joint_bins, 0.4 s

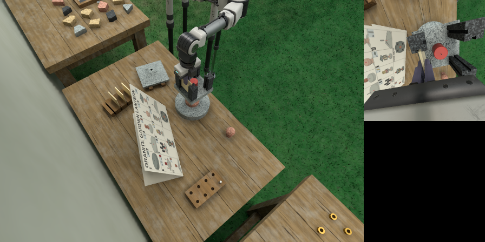R joints -71 99 85 91 -100 -95 98, 733 226 268, -1 -1 -100, -87 49 0, 5. Torso joints 631. Base. Camera 1306 448 1042, -42 -18 -89, -40 92 0

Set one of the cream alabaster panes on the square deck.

127 125 129 130 131 130 127 66 128 128 128 128
